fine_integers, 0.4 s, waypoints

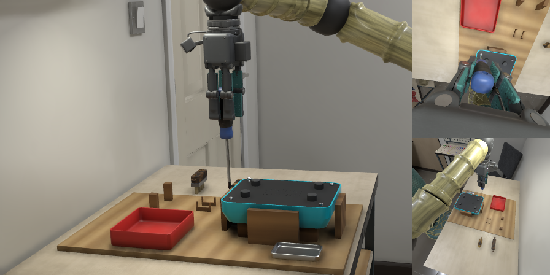R 689 100 1124, 0 0 -100, -19 -98 -1, 30. Base. Camera 394 1362 1339, 25 -95 -20, -97 -25 -4
68857,10042,112442,-31218,3029,-27,3050,0,0,0

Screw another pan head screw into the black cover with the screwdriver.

68884,10069,112648,-30283,-8100,-28,0,-3,18,0
